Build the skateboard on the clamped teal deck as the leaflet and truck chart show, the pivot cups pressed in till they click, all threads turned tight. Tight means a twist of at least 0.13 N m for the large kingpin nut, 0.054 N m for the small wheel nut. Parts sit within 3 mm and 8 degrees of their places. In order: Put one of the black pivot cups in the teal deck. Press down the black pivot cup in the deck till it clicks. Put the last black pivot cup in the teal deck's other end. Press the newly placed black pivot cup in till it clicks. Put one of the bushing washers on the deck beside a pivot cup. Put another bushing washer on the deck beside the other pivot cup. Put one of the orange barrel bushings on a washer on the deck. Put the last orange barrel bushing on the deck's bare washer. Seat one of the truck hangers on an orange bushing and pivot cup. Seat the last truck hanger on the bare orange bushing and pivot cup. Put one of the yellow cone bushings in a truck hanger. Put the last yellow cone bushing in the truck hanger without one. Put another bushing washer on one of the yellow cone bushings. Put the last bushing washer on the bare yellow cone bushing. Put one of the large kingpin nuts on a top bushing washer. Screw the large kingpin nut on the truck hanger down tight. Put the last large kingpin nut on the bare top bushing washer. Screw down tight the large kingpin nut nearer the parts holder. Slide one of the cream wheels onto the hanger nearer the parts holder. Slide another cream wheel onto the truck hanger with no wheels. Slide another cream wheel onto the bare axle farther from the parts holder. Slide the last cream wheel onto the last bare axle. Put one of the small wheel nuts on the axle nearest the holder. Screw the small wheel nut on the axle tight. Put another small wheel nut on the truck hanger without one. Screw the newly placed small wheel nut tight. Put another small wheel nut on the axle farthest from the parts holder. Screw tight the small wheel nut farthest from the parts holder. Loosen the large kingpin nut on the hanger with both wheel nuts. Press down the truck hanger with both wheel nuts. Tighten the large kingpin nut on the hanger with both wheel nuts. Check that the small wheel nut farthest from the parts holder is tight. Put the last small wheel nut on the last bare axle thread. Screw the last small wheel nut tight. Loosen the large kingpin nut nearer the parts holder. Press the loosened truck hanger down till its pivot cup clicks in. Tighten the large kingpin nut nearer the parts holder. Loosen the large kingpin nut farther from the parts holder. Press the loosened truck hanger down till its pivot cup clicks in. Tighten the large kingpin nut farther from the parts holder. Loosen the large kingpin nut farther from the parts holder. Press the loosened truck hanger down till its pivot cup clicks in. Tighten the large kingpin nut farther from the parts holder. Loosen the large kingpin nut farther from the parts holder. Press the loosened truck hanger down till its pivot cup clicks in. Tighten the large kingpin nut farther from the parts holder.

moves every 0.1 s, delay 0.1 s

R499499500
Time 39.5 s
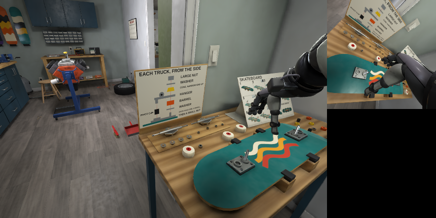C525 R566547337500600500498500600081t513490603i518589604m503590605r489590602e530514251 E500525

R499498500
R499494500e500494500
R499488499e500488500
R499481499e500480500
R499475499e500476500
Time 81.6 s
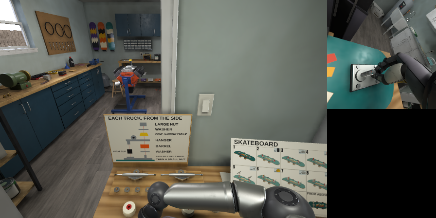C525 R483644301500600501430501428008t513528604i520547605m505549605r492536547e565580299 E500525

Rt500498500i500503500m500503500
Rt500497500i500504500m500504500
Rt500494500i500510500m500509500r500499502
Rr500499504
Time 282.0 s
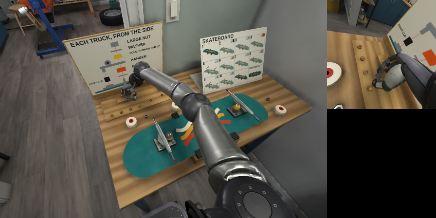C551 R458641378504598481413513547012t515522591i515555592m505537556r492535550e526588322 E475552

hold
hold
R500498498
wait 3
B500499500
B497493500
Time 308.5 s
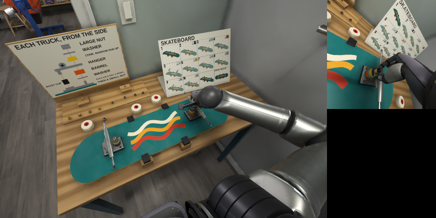C551 R533626354498600502510498599004t513530604i514554605m506538553r492536546e596578287 E475552

R499499501501572498500
R498499501501573498500
R498499501501573498500
R498499501501573499500e445492533
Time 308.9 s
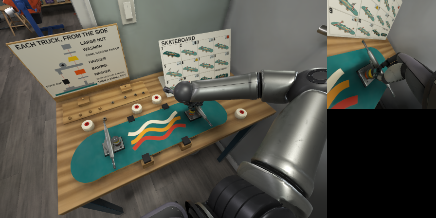C551 R534626354502600503579497561004t514529605i514553605m506538553r492536546e578553306 E475552

R498499501500568499500
R498499500500547499500i501488496
R498499500500525499500
hold
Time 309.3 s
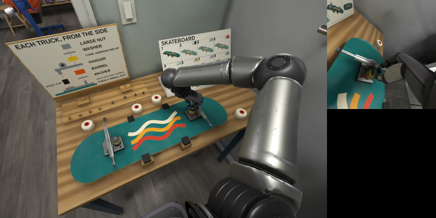C551 R533626354504600501600496496004t513528605i513553605m506538553r492536546e563551315 E475552

hold
hold
R500499499500500501500
R501499499499498503500t501506498i501494498
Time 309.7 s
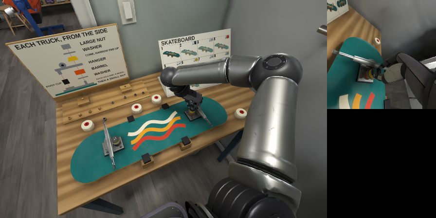C551 R533626354505600501600496492004t514529605i513553605m506538553r492536546e561551316 E475552

R502498499499494505500t500499500i500501500
R503498499499475504500t500498500i500502500e522503490
R502499499499453502500t500497500i500503500
R501499499500437501500t500497500i500504500
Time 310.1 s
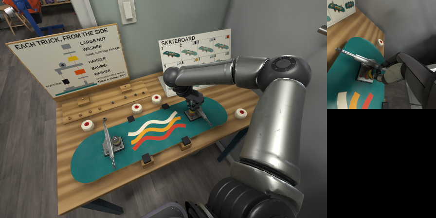C551 R534626354500600500600500507008t514526605i513554605m506538553r492536546e565551314 E475552

R500499498500430500500t500494499i500504500m500499503r500499502
R499499498500428500500t499494499i500502500m500499506r500498505e557525462
R499499498500427500500t498496499m500498506r500498506
R498499499501428500500t499499500m500500505r500498506
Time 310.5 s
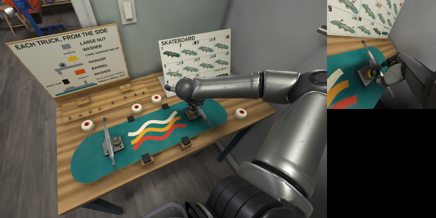C551 R534626355499600499565501576015t514520604i513558605m506536557r492535549e579553305 E475552

R497499499501429500500m500500504r500499504
R496500499501430500500r500500503e532578449
R497500499501430500500t500501500e518560459
R499500500502431500500m500501501
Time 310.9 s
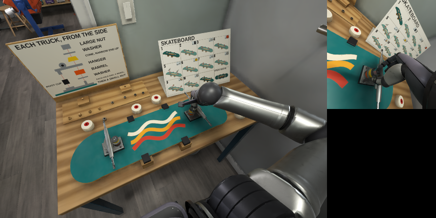C551 R533626354500600498490502599016t513519604i513558605m506536561r492534555e596576289 E475552

R501499501502431500500
R500499501502431501500
R500499501501430501500
R499499500501430501500
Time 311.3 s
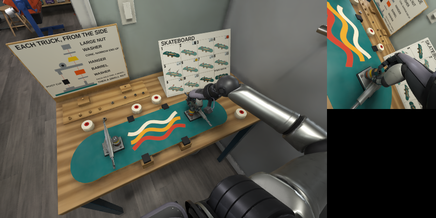C551 R533626354501600498422502563016t513520604i513558605m506537562r492534555e598583283 E475552

R499498500501431501500
R499497500501431501500
R498497501501430501500
R496497500500428502500
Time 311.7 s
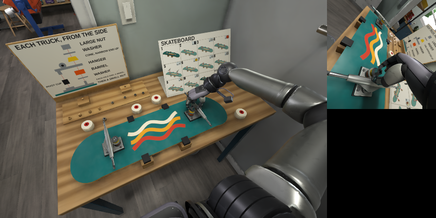C551 R534626354502600500401502488016t513520604i513558605m506537562r492534555e592566295 E475552

R495498500500427502500
R496499499499439502500
R497499499499462501500
hold
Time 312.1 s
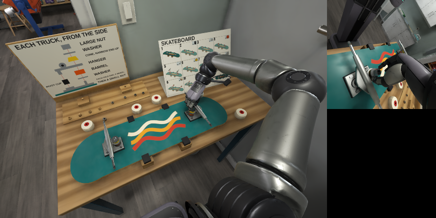C551 R533626354500600500437500423016t513520604i513559605m506537562r492534555e575557310 E475552

R500499498500495500500
R500499498
hold
Rt500504500i500497500
Rt500505500i500496500
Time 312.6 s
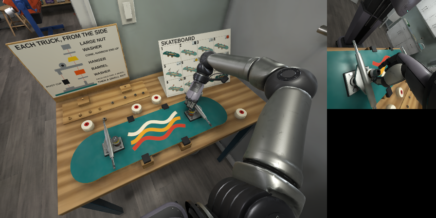C551 R533626354500600500444500417016t513520604i513559605m506537562r492534555e571557312 E475552

R500500499500501500500
R500500499500502500500t500504500i500496500
Rt500504500i500496500
R499499499500502500500i500496500
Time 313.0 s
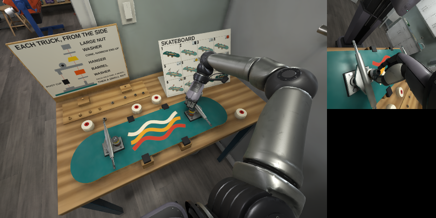C551 R533626354500600500443500418009t513524604i513555605m506537562r492534555e571557312 E475552

R499499499501505500500t499499500i500496500
R499499499501521500500t500503499i500498499
R500499499500539499500t500509498i501494498m500500499r500500499
R500499499500554500500t502515496i502489496m500500497r500500497
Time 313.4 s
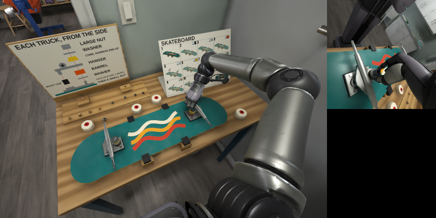C551 R533626354500600500437500422008t513524605i513552605m506537562r492534555e573557311 E475552

R501499499500562500500t502515496i502487496e547518461
R500499499500565500500i502486495m500500497
R499499498500566500500m500500497r500500498
R497500499500566501500r500500498e537568452
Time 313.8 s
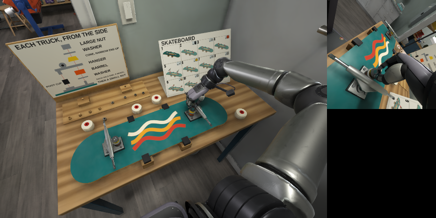C551 R534626354502600500403502477004t512528604i513553605m506537559r492534552e587561300 E475552

R497500500501566502500t504511496m500500497r500500498
R499499500501567501500
R500498500501568500500m500500498r500500498
R500499500501568500500t504513496m500500498
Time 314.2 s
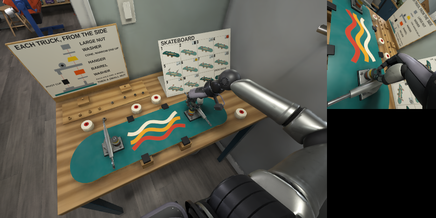C551 R533626354501600499413501550005t511528604i513552605m506537556r492534550e597581285 E475552

R500499500501567500500
R500499499502567500500m500500498r500501498
R500499499501567499500
R500499499501567499500
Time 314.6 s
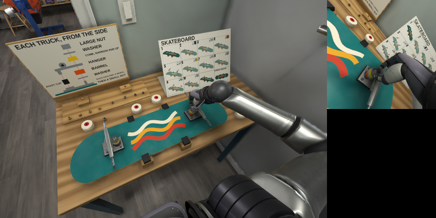C551 R533626354500600498472502596005t512528604i513552605m506537554r492534549e598582284 E475552

R500499499501567499500e459421552
R501499499501567498500r500501499
R501499499501567498500
R500499499501567498500
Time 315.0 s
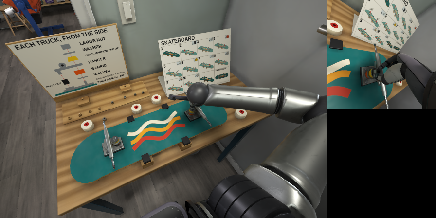C551 R533626354498600499546502589005t513528604i513552605m506537553r492535547e587559299 E475552

R499499499501567498500e449482534
R499499499500567499500
R499499499500563499500
R499499499500545500500
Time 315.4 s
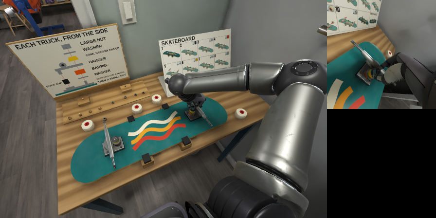C551 R534626354499600500595501531005t514527605i513551605m506537553r492536546e570551311 E475552

Rt500514495
hold
hold
hold
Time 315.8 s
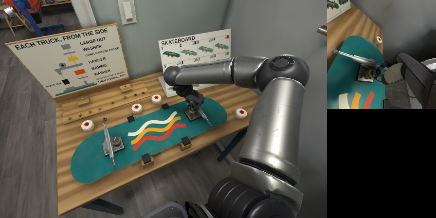C551 R533626354499600500600501492005t514527604i513551605m506537553r492536546e564551314 E475552

R500499499500499499500t500511497i501490497
R500499499500494500500t500504499i500497499
R500499499500476500500t500499500i500501500e512501494
R500499499500457500500t500498500i500502500
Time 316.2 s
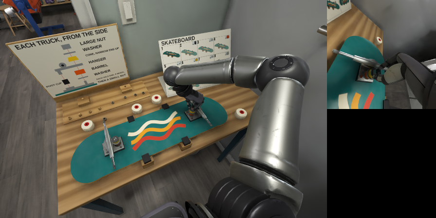C551 R534626354500600500600500496006t513526605i513552605m506537553r492536546e564551314 E475552

R500499499500442500500t500497500i500503500
R500499499500436500500t500496500i500504500e543508474
R499499498500434500500t499495500i500504500m500499504r500499504
R499499499501433500500i500503500m500499506
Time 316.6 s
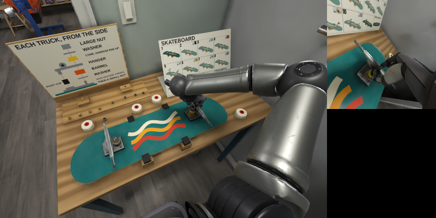C551 R534626354500600499583501556012t514522605i513555605m506537553r492536547e573551309 E475552

R498499499501433500500t499498500i500502500m499500507r500499504
R498499499501433500500t499500500m499500505r500499505
R497499499501433500500m500500502e540588447
R497500499501433500500m500500502r500499504
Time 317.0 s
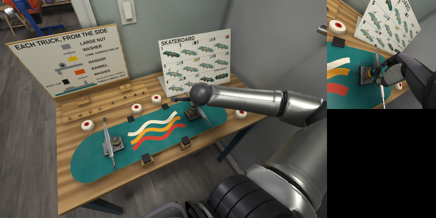C551 R534626354500600499521502598015t513519605i513558605m505536560r492534552e591564295 E475552

R499500500501433500500
R500500500501433500500
R500499501502433500500m500500501e501509494
R499499500502433500500
